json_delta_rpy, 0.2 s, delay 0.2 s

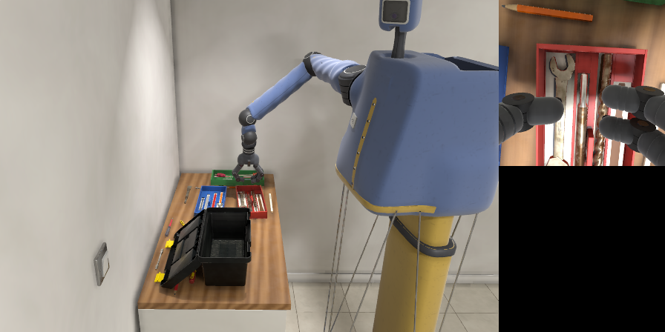R 410 -759 90, 0 -16 -99, -100 7 -1, 31, tips 0 -27 157, 15 26 159, -15 27 159. Base. Camera 718 1294 1061, -14 -91 -39, -99 15 1

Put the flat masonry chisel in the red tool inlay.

{"arm": {"position": {"x": 44.1, "y": -1.7, "z": -0.2}, "rotation": {"roll": 1.1, "pitch": -0.4, "yaw": -0.6}, "grip": 0.14, "thumb": {"thumb_x": 0.0, "thumb_y": 2.7, "thumb_z": -0.5}, "index": {"index_x": 0.0, "index_y": -1.6, "index_z": -0.3}, "middle": {"middle_x": 0.0, "middle_y": -2.6, "middle_z": -0.5}}}
